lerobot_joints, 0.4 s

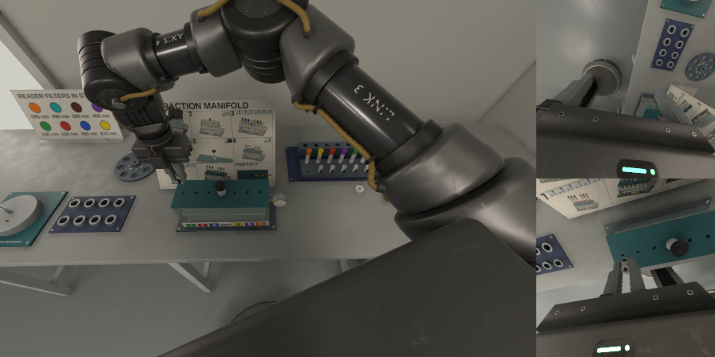R joints 110 -14 -111 72 -71 27 16, 521 71 201, 0 0 -100, -34 -94 0, 13. L joints 156 48 -139 112 -84 38 -156, 420 420 380, -1 0 -100, 92 -39 0, 110. Torso joints 772. Base. Head -21 52. Camera 120 -26 621, 57 -22 -79, -36 -93 0
{"right_j1.pos": 110.2, "right_j2.pos": -13.7, "right_j3.pos": -111.2, "right_j4.pos": 71.9, "right_j5.pos": -71.1, "right_j6.pos": 26.9, "right_j7.pos": 16.5, "right_grip.pos": 12, "left_j1.pos": 156.0, "left_j2.pos": 48.4, "left_j3.pos": -138.8, "left_j4.pos": 111.7, "left_j5.pos": -83.5, "left_j6.pos": 38.4, "left_j7.pos": -155.6, "left_grip.pos": 100, "t1.pos": 772.4, "forward.pos": 0.0, "left.pos": 0.0, "turn_left.pos": 0.0, "pan.pos": -21.2, "tilt.pos": 51.9}

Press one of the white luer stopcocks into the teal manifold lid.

{"right_j1.pos": 108.0, "right_j2.pos": -15.2, "right_j3.pos": -111.9, "right_j4.pos": 70.6, "right_j5.pos": -70.1, "right_j6.pos": 25.1, "right_j7.pos": 17.1, "right_grip.pos": 0, "left_j1.pos": 156.1, "left_j2.pos": 48.6, "left_j3.pos": -138.9, "left_j4.pos": 111.7, "left_j5.pos": -83.6, "left_j6.pos": 38.4, "left_j7.pos": -155.7, "left_grip.pos": 100, "t1.pos": 772.5, "forward.pos": 0.0, "left.pos": 0.0, "turn_left.pos": 0.0, "pan.pos": -21.1, "tilt.pos": 51.9}
